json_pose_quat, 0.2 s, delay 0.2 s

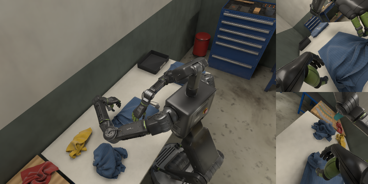R 281 182 123, 1 -1 -100, 3 100 -1, 36, tips 15 21 124, 21 73 125, 4 73 125, -12 73 122, -28 75 110. L 504 235 125, 0 -9 -100, -1 100 -9, 36, tips 15 -21 124, 21 -72 126, 4 -73 125, -12 -73 122, -28 -75 109. Base. Camera -339 707 1294, 53 -44 -73, -69 -72 -6
{"right": {"position": [0.281, 0.182, 0.123], "rotation": [0.005, 0.013, 1.000, -0.004], "gripper": 0.036, "thumb": [0.015, 0.021, 0.124], "index": [0.021, 0.073, 0.125], "middle": [0.004, 0.073, 0.125], "ring": [-0.012, 0.073, 0.122], "little": [-0.028, 0.075, 0.110]}, "left": {"position": [0.504, 0.235, 0.125], "rotation": [0.001, -0.004, 0.999, -0.047], "gripper": 0.036, "thumb": [0.015, -0.021, 0.124], "index": [0.021, -0.072, 0.126], "middle": [0.004, -0.073, 0.125], "ring": [-0.012, -0.073, 0.122], "little": [-0.028, -0.075, 0.109]}, "base": [0.000, 0.000, 0.000]}

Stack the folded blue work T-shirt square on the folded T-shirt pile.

{"right": {"position": [0.281, 0.182, 0.122], "thumb": [0.015, 0.022, 0.124], "index": [0.021, 0.072, 0.125], "middle": [0.004, 0.072, 0.125], "little": [-0.028, 0.075, 0.109]}, "left": {"position": [0.505, 0.235, 0.124], "middle": [0.004, -0.072, 0.125], "little": [-0.028, -0.074, 0.109]}, "base": [-0.031, 0.052, -0.224]}
